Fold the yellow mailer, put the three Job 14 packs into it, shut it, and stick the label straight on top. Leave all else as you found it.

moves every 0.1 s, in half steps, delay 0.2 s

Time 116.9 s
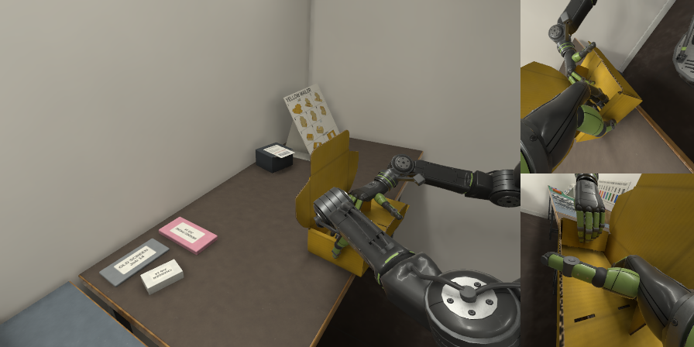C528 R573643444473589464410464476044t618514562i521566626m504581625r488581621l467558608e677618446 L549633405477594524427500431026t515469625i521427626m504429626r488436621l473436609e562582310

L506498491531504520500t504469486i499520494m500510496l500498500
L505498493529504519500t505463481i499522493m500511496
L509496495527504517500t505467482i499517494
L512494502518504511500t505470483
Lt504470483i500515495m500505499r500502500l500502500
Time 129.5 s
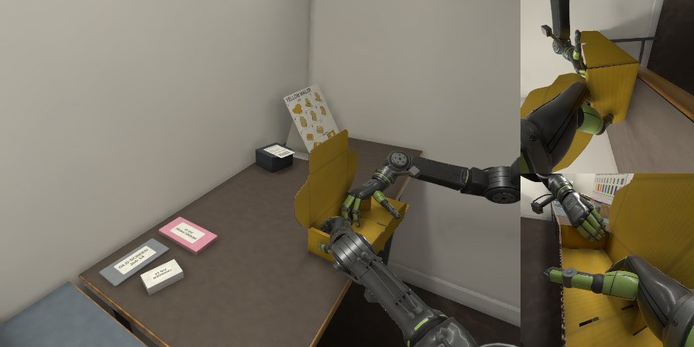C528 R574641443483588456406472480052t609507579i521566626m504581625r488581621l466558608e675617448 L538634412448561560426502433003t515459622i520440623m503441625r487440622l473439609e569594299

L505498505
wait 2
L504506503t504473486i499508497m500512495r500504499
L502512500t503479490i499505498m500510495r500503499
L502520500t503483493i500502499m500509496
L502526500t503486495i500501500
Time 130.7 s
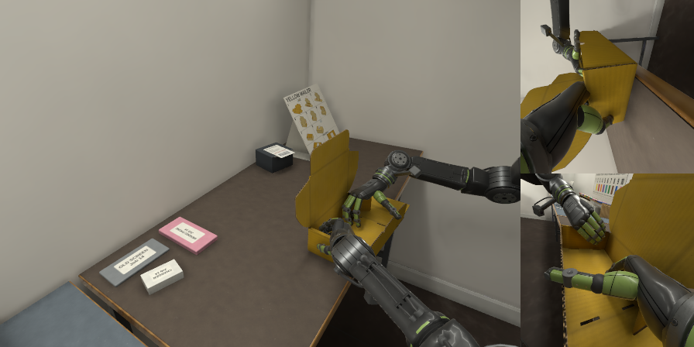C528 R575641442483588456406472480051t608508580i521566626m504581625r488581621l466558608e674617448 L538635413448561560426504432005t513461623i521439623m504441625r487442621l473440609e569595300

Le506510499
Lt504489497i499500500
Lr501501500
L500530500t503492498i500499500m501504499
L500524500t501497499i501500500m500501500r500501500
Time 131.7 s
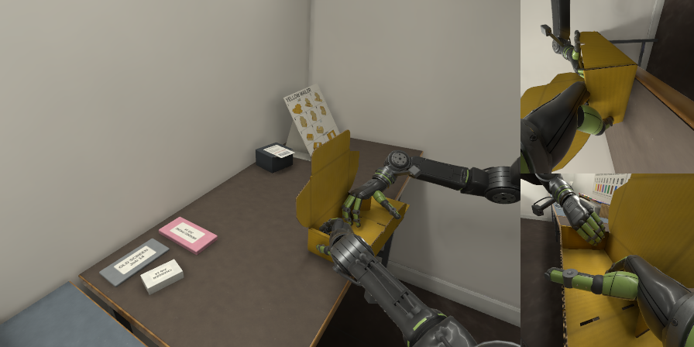C528 R574641443483588455406472480051t608507580i521566626m504581625r488581621l466558608e674617448 L539635412450563559426504433014t512465622i521435624m504437625r487437622l473436609e568594299

L513450486492498478500t502520501i500487501m500483500r500483500l500484500
L513454486489498472500t502509500i500495500m500491500l500490499
L510456488487496469500
L510458490487498471500
L507474493491500482500t500501500
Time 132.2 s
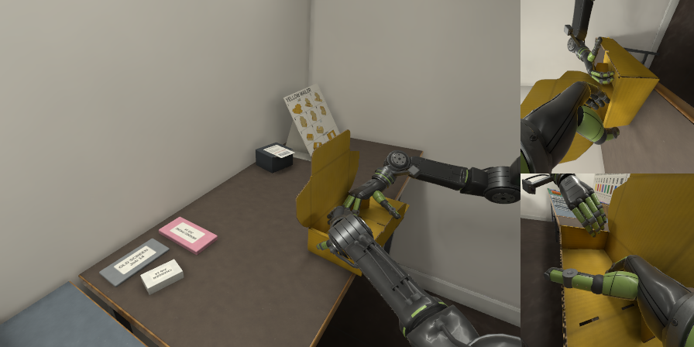C528 R574641443483588455406472480051t608507580i521566626m504581625r488581621l467558608e674617448 L542624408463577552429513430054t515488624i521419626m504418625r487418622l472416609e564586297

hold
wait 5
L500500502
hold
hold
hold
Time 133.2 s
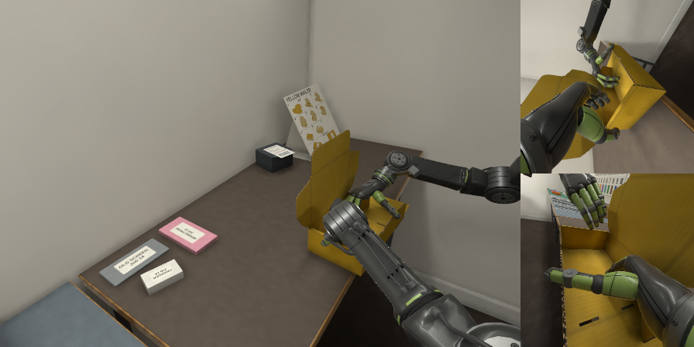C528 R574641443483588455406472480051t608507580i521566626m504581625r488581621l467558608e674617448 L543621408469582549430516430055t515488624i521419626m504418625r487418622l472416609e563584298

L482494476504490489500e502496476
L462490451508480475500
L454488439509478469500
L455488441507480471500
L456488450507480471500
L452490459509478471500
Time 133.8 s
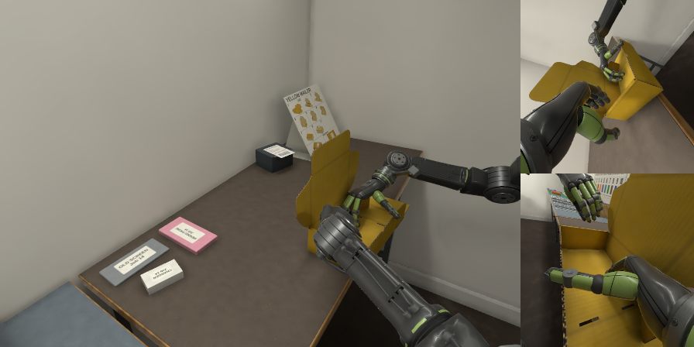C528 R574641443483588455406472481051t608507580i521566626m504581625r488581621l467558608e674617448 L536619397478584550444531423055t515488624i521419626m504418625r487418622l472416609e565585289

L448496483509478471500
L442500508507478471500
L438500532506482477500e486498558
L432496543505486483500
L435494547
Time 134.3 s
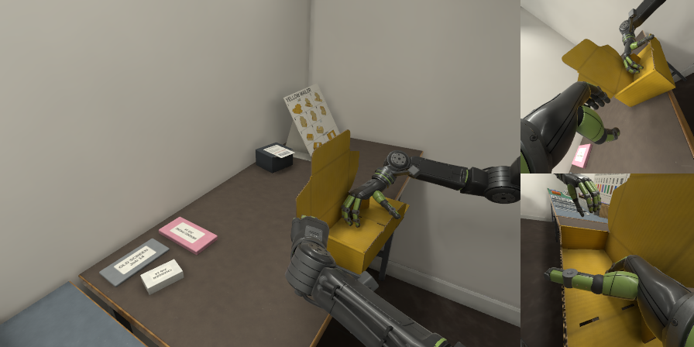C528 R574641443483588455406472481051t608507580i521566626m504581625r488581621l467558608e674617448 L522618392491584554472550418055t515488624i521419626m504418625r487418622l472416609e565587293

L441492548
L457490549500498502500
L502488555
L544490550
L552496513500500500500e502516452
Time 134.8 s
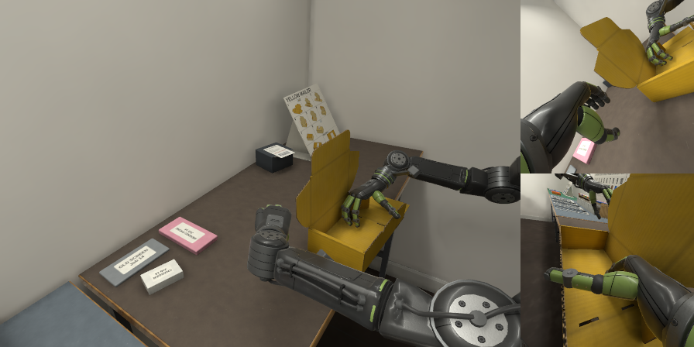C528 R574641443483588455406472481051t608507580i521566626m504581625r488581621l467557608e674617448 L508616406494583556479553418055t515488624i521419626m504418625r487418622l472416609e563582316

L547500476500500498500e502516431
L548502460501502494500e507518428
L549504464501502492500
L550508470502504490500
R504520499 L551512478502506488500
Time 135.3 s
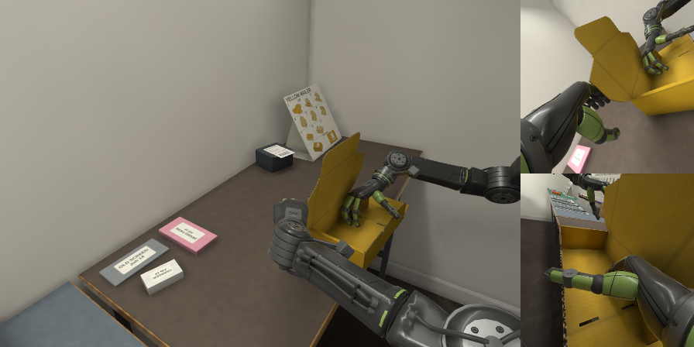C528 R574641443483588455406472480052t608507580i521566626m504581625r488581621l467558608e674617448 L521615404496583555480554418055t515488624i521419626m504418625r487418622l472416609e564586300

L552510493502506486500
L551504509503508484500
L548498527501508484500
L541492544500508486500e495498530
L533490553500506486500i502498499
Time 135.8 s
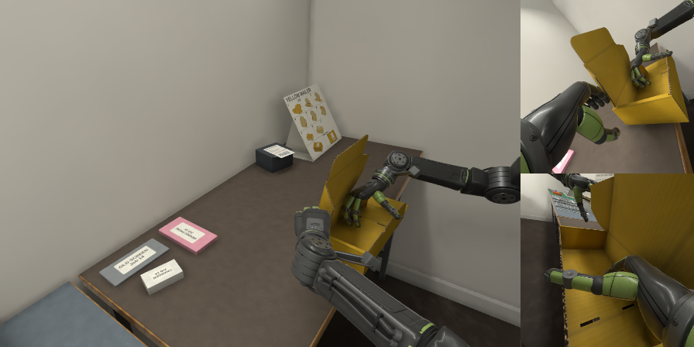C528 R574641442483588455406472480052t608506580i521566626m504581625r488581621l469558608e674617448 L535617402509582557483558420055t515488624i520419625m504418625r487418622l472416609e567590296

L525490545500502486500
L509492506i501499500m501498500
L494494464m501497500
L485494445i499500500
L486494443498502502500i499500500m500499500
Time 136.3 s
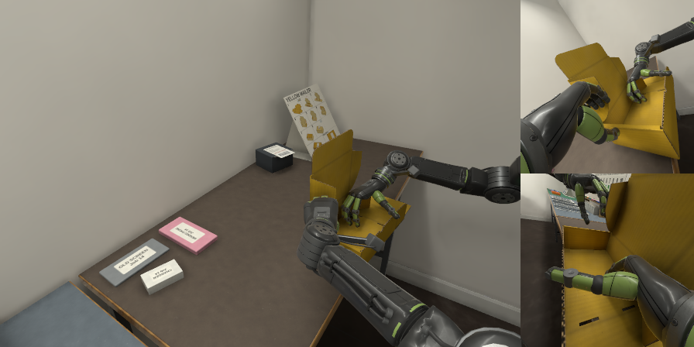C528 R574641443483588455406472481050t608509580i521566626m504581625r488581621l469557608e674617448 L541616408519580557487559421055t515488624i522418625m504419625r487418622l472416609e566590298

L487496449486508508500
L493496458474512512500e481454482
L515498472467512514500e478448486
L537498484467512516500e482454487
L552500491469514517500e485460493
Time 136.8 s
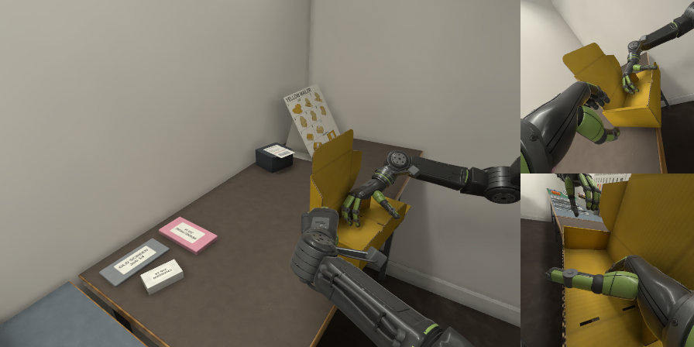C528 R574641443483588455406472481050t607508581i521566626m504581625r488581621l468556608e674617448 L538615394516588545478547415055t515488624i521418625m504418625r487418622l472416609e564582291

L554498493471512513500e488464500
L533498498483506507500e494478501
L510500500
hold
hold
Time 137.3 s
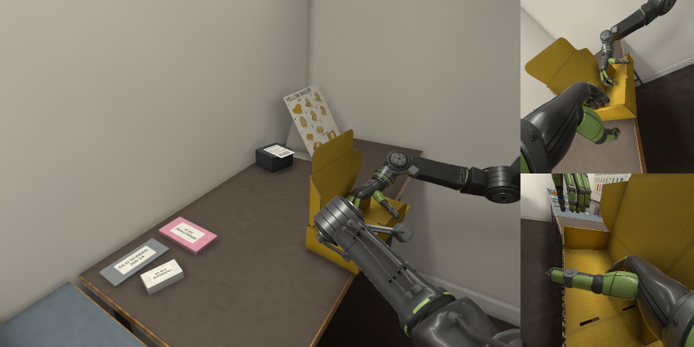C528 R574641443483588455406472481050t608508581i521566626m504581625r488581621l468557608e674617448 L549616391509597522466523409055t515488624i521418625m504418625r487418622l472416609e561575290

hold
L502498502
L502496502
L504496503
hold
hold
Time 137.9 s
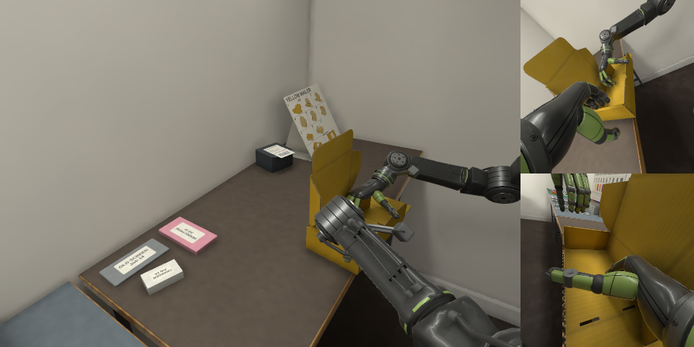C528 R574641443483588455406472481050t608508581i521566626m504581625r488581621l468556608e674617448 L549615391509597522466524409055t515488624i521418625m504418625r487418622l472416609e561575290

Rt490497513
Rt506507490
hold
Rt505507492
Rt504505492
Rt504505491
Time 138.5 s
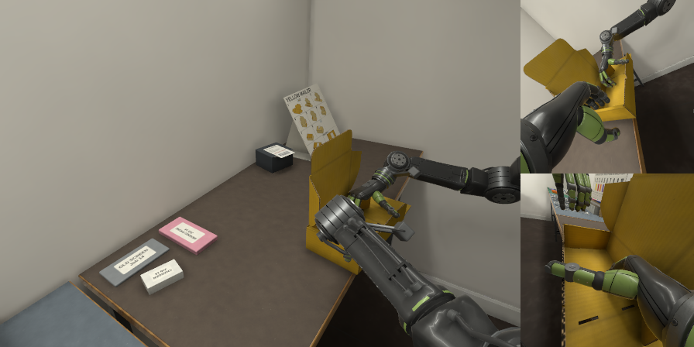C528 R574642443482589457407471480043t614516571i521566626m504581625r488581621l471556607e675617447 L549615391509597522466524409055t515488624i521418625m504418625r487418622l472416609e561575290

Rt506506486
Rt505507485
Rt505508485
hold
Rt501503495
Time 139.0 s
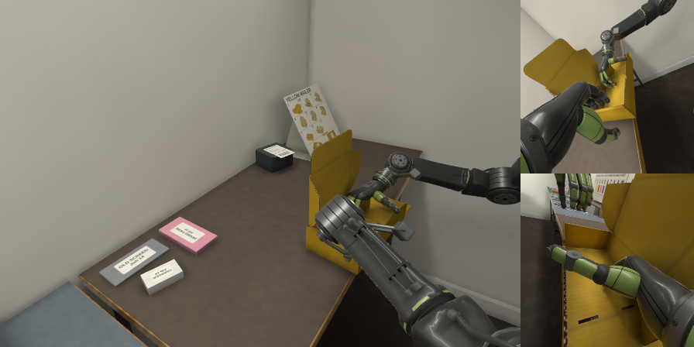C528 R574642443481589458407470479034t621524553i521566626m504581625r488581621l471556607e675617447 L549615391509597522466524409055t515488624i521418625m504418625r487418622l472416609e561575290

hold
hold
R503504494
R503496496
R500490498
R500478500
